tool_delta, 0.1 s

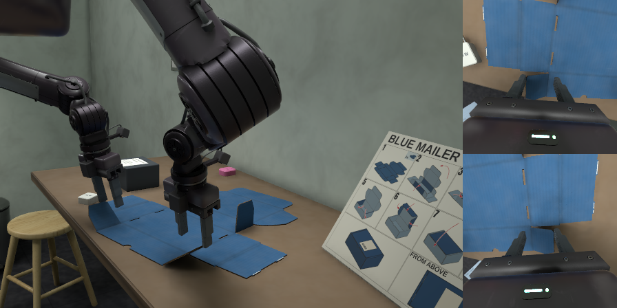R -61 368 828, 7 98 21, 77 8 -64, 58. L -284 367 1019, 19 98 11, 76 -7 -65, 58. Base. Camera 427, 1 23 97, 100 -4 0

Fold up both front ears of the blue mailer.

R502476490505500500498 L502524490494500500498 B500500500
